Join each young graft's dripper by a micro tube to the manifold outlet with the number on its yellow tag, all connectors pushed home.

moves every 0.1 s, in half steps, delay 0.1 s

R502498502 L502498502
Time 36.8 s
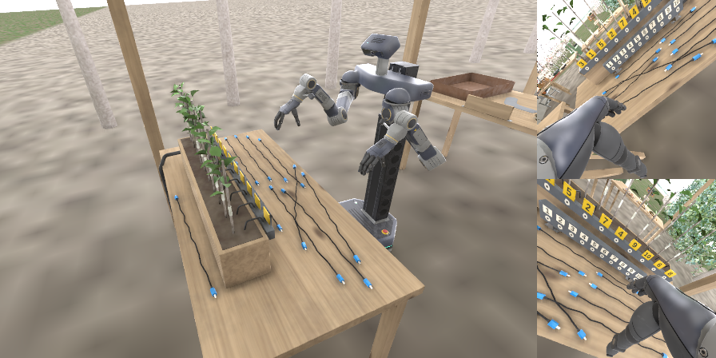C533 R519647603500600500406500467096t515488623i521606624m504606625r487607622l472604602e590651640 L608668525500600500594500533096t515512623i521394624m504394625r487393622l472396602e684671548

R502494502 L502494502
R501484504e500486500 L502484502e498486500
R501472504e500472500 L502470502e500472502
R501460504e500460500 L501458504e500460502
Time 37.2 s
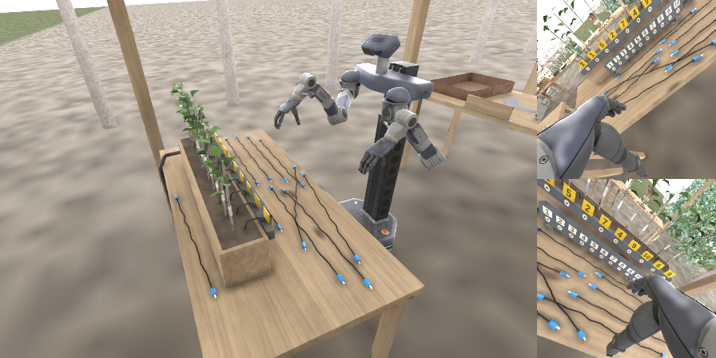C533 R519644603500600500406500467096t515488623i521606624m504606625r487607622l472604602e590647640 L608664525500600500594500533096t515512623i521394624m504394625r487393622l472396602e684668548

R504450503e498452500 L501450504e498454498
R502444502e496448499 L502444502e497450493
R502450502e498452500 L502450502e499454496
R501458504e500458500 L501458504e500460500
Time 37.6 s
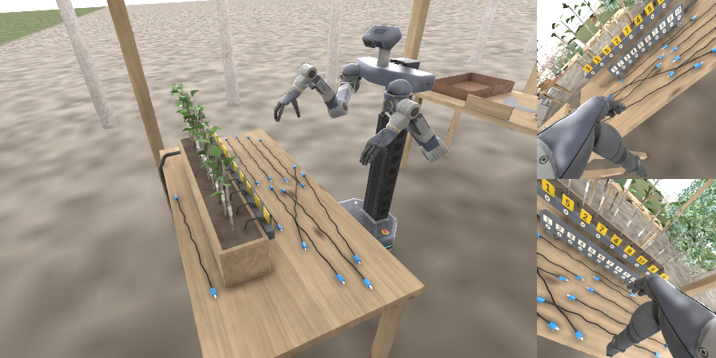C533 R519632603500600500406500467096t515488623i521606624m504606625r487607622l472604602e590637639 L608653525500600500594500533096t515512623i521394624m504394625r487393622l472396602e684657547

R501460504e500460500 L501460504e500462502
R501458504e498458500 L502456502e498458500
R502458502e500458500 L502458502e498458500
R502458502e500460500 L502458502e498460500
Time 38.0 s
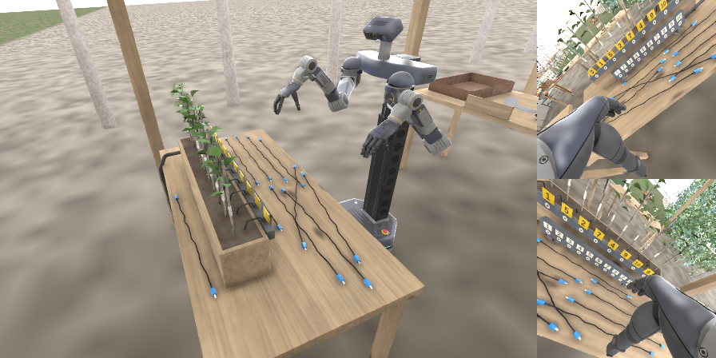C533 R519622603500600500406500467096t515488623i521606624m504606625r487607622l472604602e590627639 L608643525500600500594500533096t515512623i521394624m504394625r487393622l472396602e684648547

R502460502e500460500 L502460502e500462500
R501460504e500462500 L501460504e500462500
R501462504e500462500 L501460504e500462500
R503468505e500468502 L502466502e499466504
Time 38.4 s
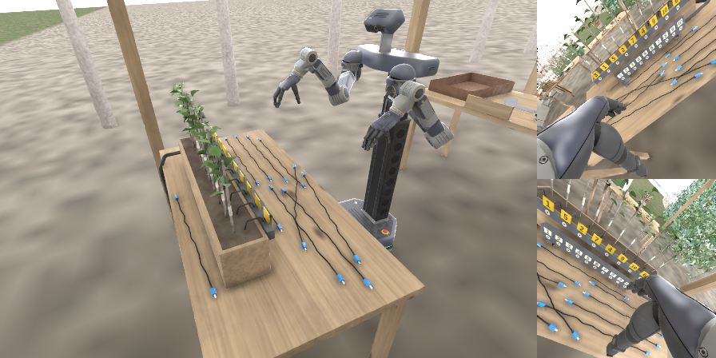C533 R519614603500600500406500467096t515488623i521606624m504606625r487607622l472604602e590619639 L608634525500600500594500533096t515512623i521394624m504394625r487393622l472396602e684639547

R504480503e502478502 L502480502e501478506
R502492502
hold
hold
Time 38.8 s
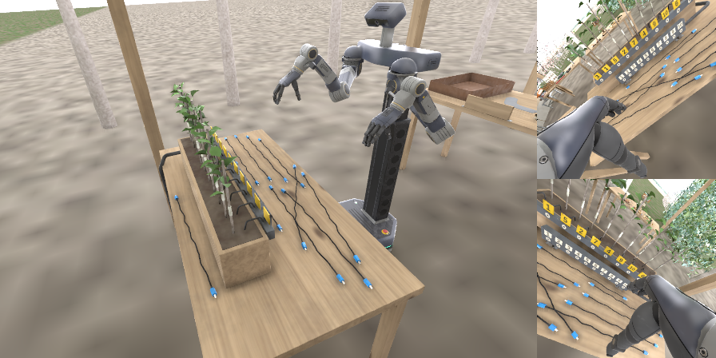C533 R519613603500600500406500467096t515488623i521606624m504606625r487607622l472604602e590616640 L608633525500600500594500533096t515512623i521394624m504394625r487393622l472396602e684637548

hold
hold
hold
Li499500500m500513500r500505501
Li497500500m500539491r500528499l501515506
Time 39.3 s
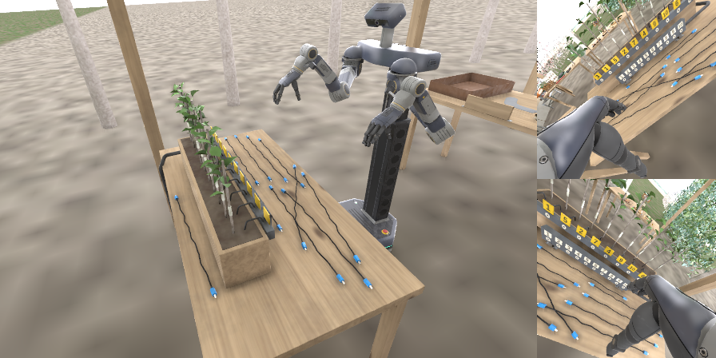C533 R519613603500600500406500467096t515488623i521606624m504606625r487607622l472604602e590616640 L608633525500600500594500533096t515512623i521394624m504401625r488396622l472396602e684637548

Li495500500m501557468r501560478l505546502
Li495500500m502547453r502560452l507564478
Lm502524459r503536447l506549454
Lr502509465l503521458
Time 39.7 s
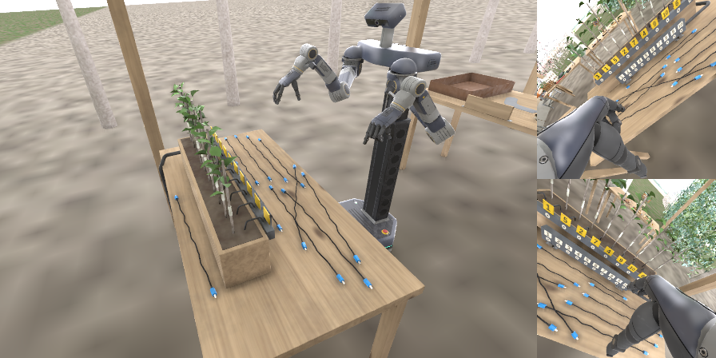C533 R519613603500600500406500467096t515488623i521606624m504606625r487607622l472604602e590616640 L608633525500600500594500533072t515512623i515395624m506456578r490460573l478463574e684637548

Ll500500478
Ll500498493
Lr500500499
Ri499500500m500496500
Ri497500500m500476497r500484501l500495502 Ll501500499
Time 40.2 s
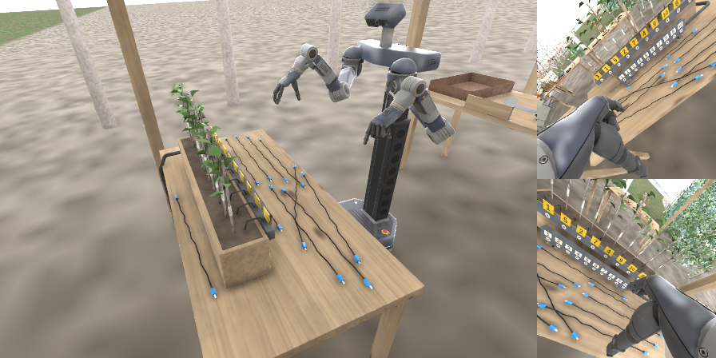C533 R519613603500600500406500467096t515488623i521606624m504606625r487607622l472604602e590616640 L608633525500600500594500533072t515512623i515395624m506456575r490460567l478461561e684637548

Ri496500500m501449480r500456492l502471507 Ll501500499
Ri495500500m502444456r502437465l506442492
Rm502464456r503451448l507441464
Rm501487472r502477456l505465455
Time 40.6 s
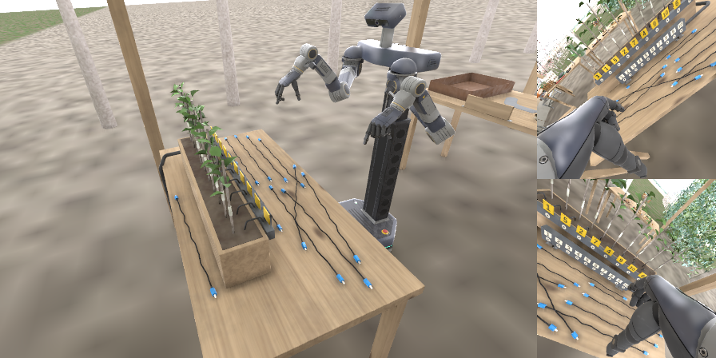C533 R519613603500600500406500467074t515488623i516605624m505549595r488551602l475560605e590616640 L608633525500600500594500533072t515512623i515395624m506456575r490460566l479461560e684637548

Rm501497491l501491465
Rm500499495r500500495l500500488
Rr500500498l501500498
Rr500500498l501500498
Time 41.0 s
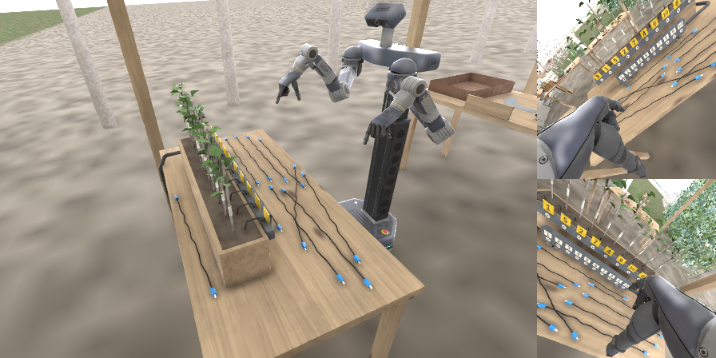C533 R519613603500600500406500467072t515488623i515605624m506544575r490540569l479538563e590616640 L608633525500600500594500533072t515512623i515395624m506456575r490460566l479461560e684637548

hold
Rr500500498
Rl500500499
Rr500501499
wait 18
R490528520494510501500t500502500i500496501 L497516485506492503500t500498500i500504501
